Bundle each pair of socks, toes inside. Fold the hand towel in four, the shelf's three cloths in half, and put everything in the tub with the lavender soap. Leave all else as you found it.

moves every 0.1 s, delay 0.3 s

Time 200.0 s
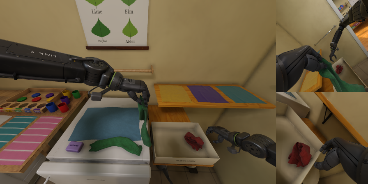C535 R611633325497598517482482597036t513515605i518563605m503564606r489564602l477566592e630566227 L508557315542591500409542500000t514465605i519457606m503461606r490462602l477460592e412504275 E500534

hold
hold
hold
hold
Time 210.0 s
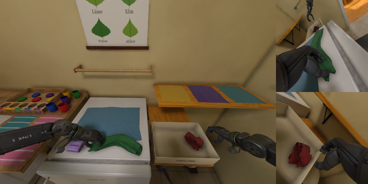C535 R611633325497598517482482597036t513515605i518563605m503564606r489564602l477566592e631566227 L442634313501600500402501480032t513483605i518438605m503438605r489438602l477436592e377558260 E500534

hold
Lt500494499i500502500r500504500l500504500
Lt501481495i500509498m500504499r500506500l500506500
Lt503470489i499516496m500508498
Lt503472488i499516495m501509498r500504500l500504500
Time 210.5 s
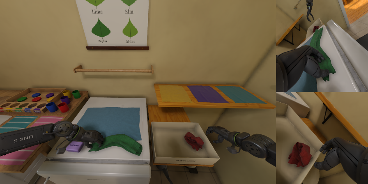C534 R611633325497598518482482597036t513515605i518563605m503564606r489564602l477566592e630566228 L442635314501600500402501480032t513483605i518439605m503439605r489438602l477436592e377558260 E500534

Lt503480491i500513496m501507499r500504500l500504500
Lt501491497i500509498m500504500r500504500l500504500
L499502499t500498500i500506499m500501501r500504500l500504500
Lt500501501i500505500r500504500l500504500
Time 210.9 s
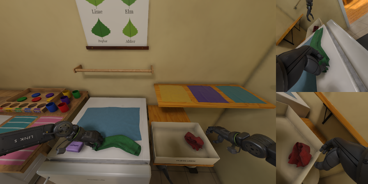C535 R611633325497598517482482597036t513515605i518563605m503564606r489564602l477566592e630566228 L442635314501600500402501479003t514462599i517448603m503446603r489444602l477442592e377558260 E500534

Lt500495499i500508498m500503500
Lt500498500i500506499m500502500r500503500l500502500
Lt501488495i499510497m500504499l500502500
Lt502480490i499515495m500507498r500502500
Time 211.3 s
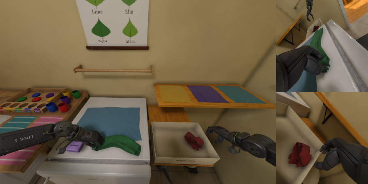C534 R611633325497598518482482597036t513515605i518563605m503564606r489564602l477566592e630566228 L442635314501600500402501479003t514463600i517448604m504447604r489448602l477447592e377558260 E500534

Lt503475484i499519492m500508497r500502500l500502500
Lt504473483i499520491m500509497
Li499521491m501509497r500502500l500502500
Lr500502500
Lt503472482i496521491m501509496r500502500l500502500
Li496522490m500510496r500502500
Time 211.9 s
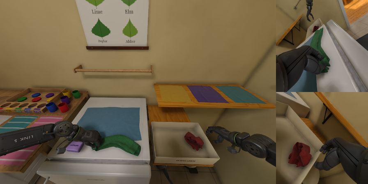C534 R611633325497598518482482597036t513515605i518563605m503564606r489564602l477566592e630566228 L442635314501600500402501479000t514462601i518449605m503450604r489452602l477450592e377558260 E500534

Lr500502500l500502500
Lt503471481i498523490
hold
Lr500501500
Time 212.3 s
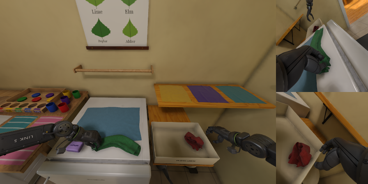C534 R611633325497598518482482597036t513515605i518563605m503564606r489564602l477566592e630566228 L442635314501600500402501479000t515462601i518449605m504451604r489454602l477453592e377558260 E500534

Li498524489m501510495l500501500
Lr500501500
L499502498
L500495499
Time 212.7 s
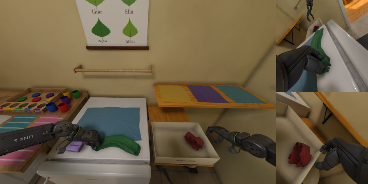C534 R611633325497598518482482597036t513515605i518563605m503564606r489564602l477566592e630566228 L442635314501600500402501479000t515462601i519449605m504452604r489455602l477454592e377558260 E500534

L502487500500501501500
L504481501
L506478501r500501500
L508481501500501501500i499525488
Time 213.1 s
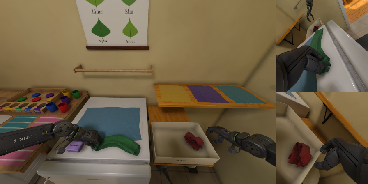C535 R611633325497598517482482597036t513515605i518563605m503564606r489564602l477566592e630566227 L442634314501600500402501480000t515462601i517449606m505452604r489456602l476455592e377558260 E500534

L510484502500502501500
L514487503499502503500
L517488504499503504500t503470480
L520490505499503505500
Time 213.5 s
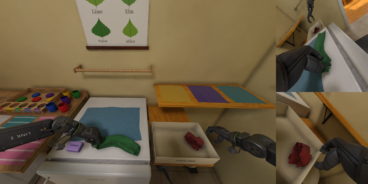C535 R611633325497598518482482597036t513515605i518563605m503564606r489564602l477566592e630566227 L445627314500600500402500481000t515462601i518449606m505452604r489457602l476455592e377557260 E500534

L522492505499503505500
L523494505500503505500m499511495l500501500
L523495506500502505500e516488527
L521498506500502506500e519487528
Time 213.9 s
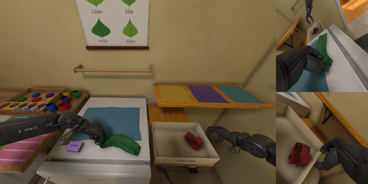C535 R611633325497598517482482597036t513515605i518563605m503564606r489564602l477566592e630566227 L450624316495600499401495484000t515462602i518449606m505452604r489457602l476455592e379554265 E500534

L520501505499503507500i498526488
L519505505499503508500r500501500
L519507505499503509500
L519511505500503509500
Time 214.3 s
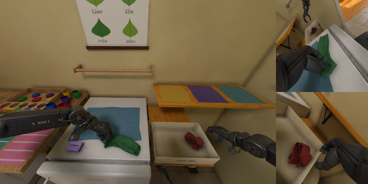C535 R611632325497598517482482597036t513515605i518563605m503564606r489564602l477566592e630566227 L458622318489599498402488487000t515461602i518449606m502454604r489457602l476456592e384550274 E500534

L518513505500503509500m502509496l500501500
L518517505500503508500
L517517504500503508500t503470479
L512514502m500510495
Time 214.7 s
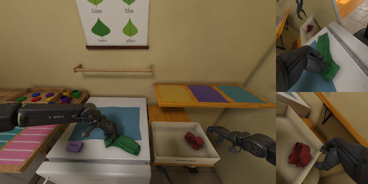C535 R611632325497598517482482597036t513515605i518563605m503564606r489564602l477566592e630566227 L464625320477597498403477491000t516461602i518449606m503454604r489458602l476456592e394547286 E500534

L506507501500501503500
hold
Lt503469479
hold
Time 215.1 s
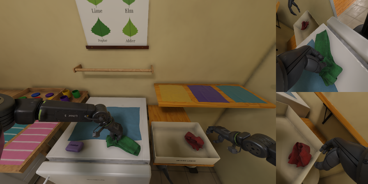C535 R611632325497598517482482597036t513515605i518563605m503564606r489564602l477566592e630566227 L469630321470595498405470494000t516461602i518449606m504454604r489458602l476457592e401547292 E500534

Li498527487
Lt502473483i498524489m500508496r500499500l500499500
Lt499488493i499514494m500501498r500494500l499494501
Lt497508501i500501498m500493500r500490500l500491500
Lt497516503i500496499m501491501r500487500l500490500
Lt497517503i499495499m501491501r500492500
Lt498514502m500495501r500495500l500494500
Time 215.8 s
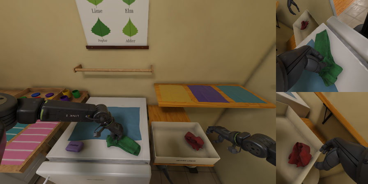C535 R611632325497598517482482597036t513515605i518563605m503564606r489564602l477566592e630566227 L469630322470595498405470494000t516461602i518448606m503454604r489456602l476455592e402547293 E500534

Lt499505500i500498500m500499500l501496500
Lt500500499
Lt500498500
hold
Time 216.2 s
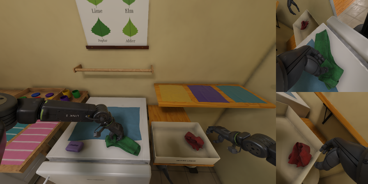C535 R611632325497598517482482597036t513515605i518563605m503564606r489564602l477566592e630566227 L469630322470595498405470494021t513477605i517444605m504444605r489445602l476445592e402547293 E500534

Lt500494500i500501500m500501500r500504500l500504500
Lt501487497i499505499m500503499r500505500l500505500
Lt502483495i499508498m500505499
Lt501490497i500506499r500504500l500503500
Lt500499500i500502500m500502500l500502500
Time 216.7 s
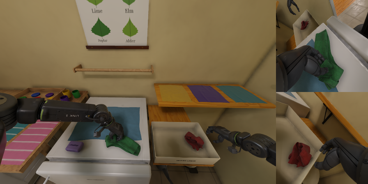C535 R611632325497598517482482597036t513515605i518563605m503564606r489564602l477566592e630566227 L469630322470595498405470494018t513475604i518444605m504445605r489446602l477444592e402547293 E500534

L501499499t500503501l500502500
L506498500t500505501i500499500m500499500r500499500l500499500
L513497500t499508502i500497501m500497501r500496500l500496500
L516495501t499511502i500494501m500494501r500492500l500493500
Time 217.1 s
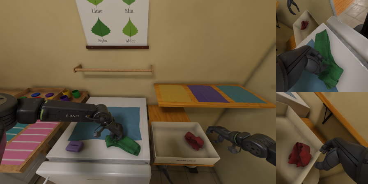C535 R611632325497598517482482597036t513515605i518563605m503564606r489564602l477566592e630566227 L469630322470595498405470494004t513466602i517449604m504449604r489450602l477448592e402547293 E500534

L517492501500500499500t499508502m500496501r500494500
L513488501500500496500t500507501i500495500m500495500r500494500l500494500
L510484500500500493500t500503500i500498500m500499500r500498500l500498500
L505482499501499492500t500504500i500497500m500497500r500497500l500496500
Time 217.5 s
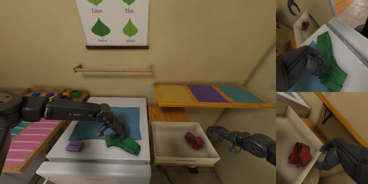C535 R611632325497598517482482597036t513515605i518563605m503564606r489564602l477566592e630566227 L473629322470595498405470494017t512475604i517445605m504445605r489445602l477444592e404547294 E500534

L502481499501498492500t500502500i500499500m500499500l500498500
L499480499501498492500t500504500i500497500m500496500r500496500l500496500
L498479499501498491500t500502500m500498500r500498500l500498500
L496479499501498491500t500503500i500496500m500497500r500497500l500497500
